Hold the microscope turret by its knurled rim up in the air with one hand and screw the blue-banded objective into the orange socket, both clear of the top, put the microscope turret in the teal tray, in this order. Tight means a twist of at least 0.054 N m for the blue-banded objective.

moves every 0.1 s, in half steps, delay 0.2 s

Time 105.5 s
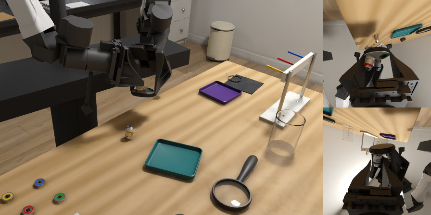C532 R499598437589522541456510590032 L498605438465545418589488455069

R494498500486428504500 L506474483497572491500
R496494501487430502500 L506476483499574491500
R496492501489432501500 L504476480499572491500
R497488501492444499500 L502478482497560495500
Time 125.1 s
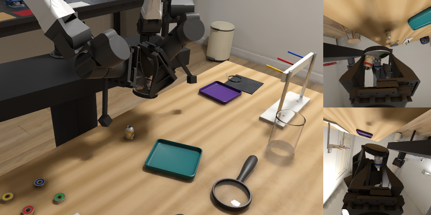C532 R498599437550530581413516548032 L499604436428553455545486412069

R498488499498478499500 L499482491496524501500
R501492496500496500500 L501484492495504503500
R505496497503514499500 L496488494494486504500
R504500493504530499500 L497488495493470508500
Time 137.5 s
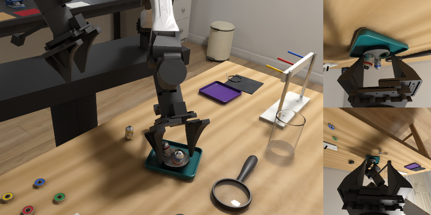C532 R460589418549586484531500595060 L521623390522573435594503535075

L499502502
L499496502
L499484502
L497466501
L499440502501498504500
L500416500500498506500
L498400499499498508500
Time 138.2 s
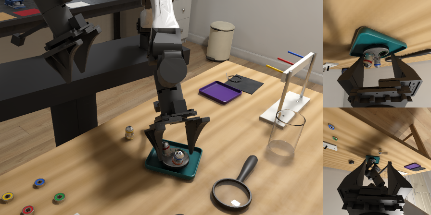C532 R460589418549586484531500595060 L521620391522575437593503536075

L502402501499498508500
L503422503501498509500
L501448503
L501474503
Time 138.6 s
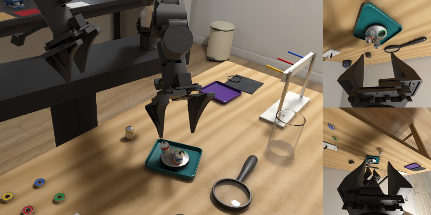C532 R460589418549586484531500595060 L521603391518576438593508537075

L504494501
hold
hold
hold
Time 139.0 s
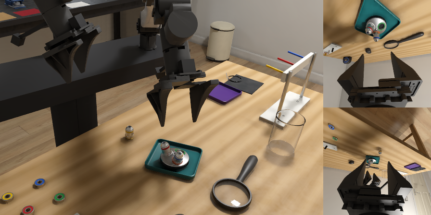C532 R460589418549586484531500595060 L521599391518576438592509537075

hold
hold
hold
hold
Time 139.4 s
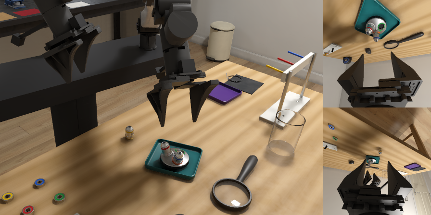C532 R460589418549586484531500595060 L521599391518576438592509537075

hold
hold
hold
hold
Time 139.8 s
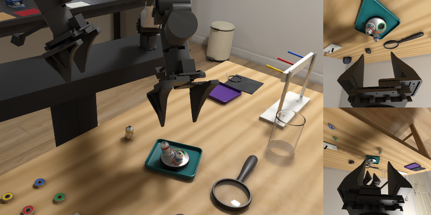C532 R460589418549586484531500595060 L521599391518576438592509537075

done
